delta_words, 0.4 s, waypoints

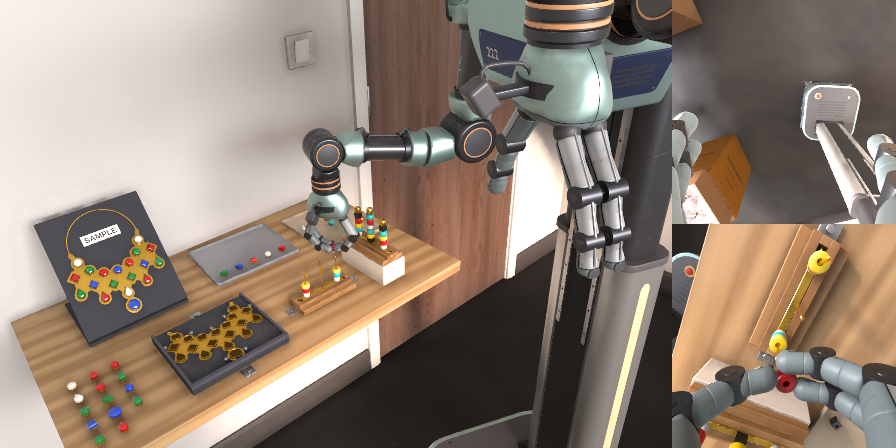R -57 641 1016, 0 100 0, -92 0 39, 4, tips 0 -13 129, 12 3 130, -12 14 131. L 163 244 426, 0 100 0, -29 0 96, 126, tips 0 75 145, 12 -74 147, -12 -74 147. Base. Camera 739, -4 49 87, 100 8 0

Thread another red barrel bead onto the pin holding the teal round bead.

R right 3 down 3 near 8 tipaway 0 close 4t500502499i500501500m500496498 L away 1 tipaway 0 B500500500
